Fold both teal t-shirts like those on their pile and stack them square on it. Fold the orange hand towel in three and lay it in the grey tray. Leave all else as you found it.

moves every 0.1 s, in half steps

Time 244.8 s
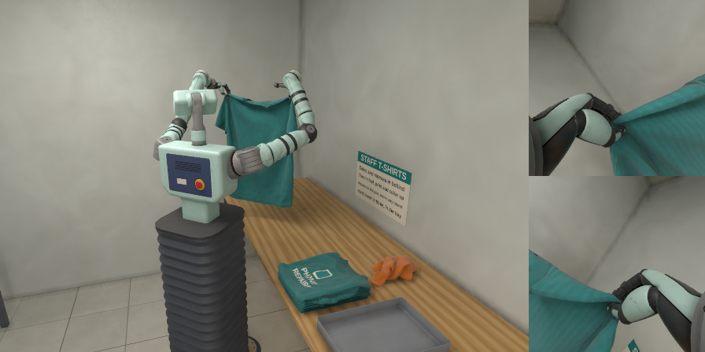C518 R538552727491587548534458584000t514536602i518546605m503543603e550581642 L450552772543588521452542423000t514461602i519453605m504454603e384587731

hold
hold
hold
hold
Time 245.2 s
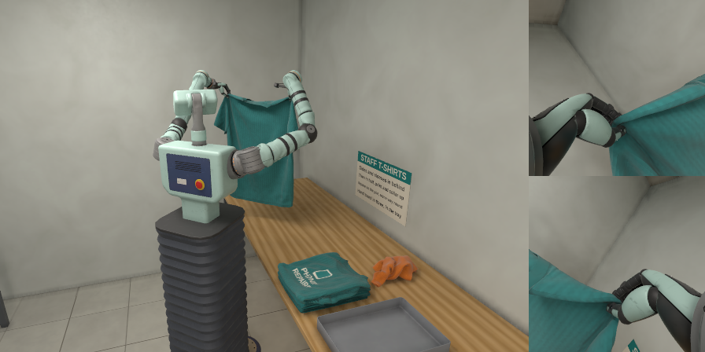C518 R538552727491587548534458584000t514536602i518546605m503543603e550581642 L450552772543588521452542423000t514461602i519453605m504454603e384587731

hold
hold
hold
hold
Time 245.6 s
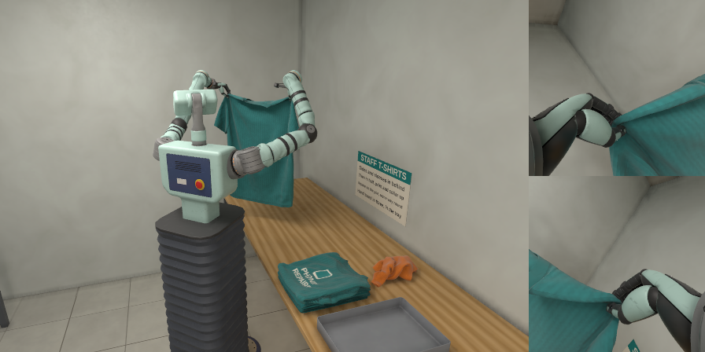C518 R538552727491587548534458584000t514536602i518546605m503543603e550581642 L450552772543588521452542423000t514461602i519453605m504454603e384587731

hold
hold
hold
hold
hold
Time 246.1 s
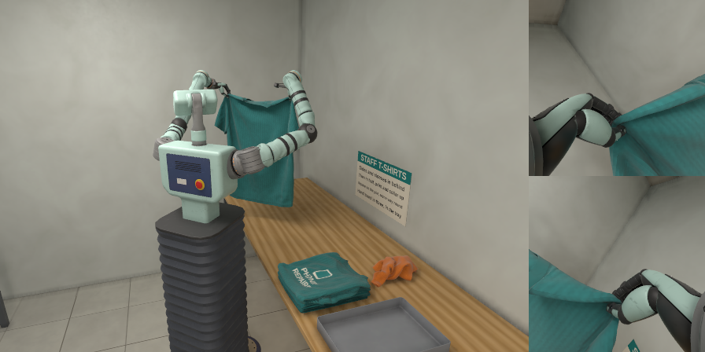C518 R538552727491587548534458584000t514536602i518546605m503543603e550581642 L450552772543588521452542423000t514461602i519453605m504454603e384587731

hold
hold
hold
hold
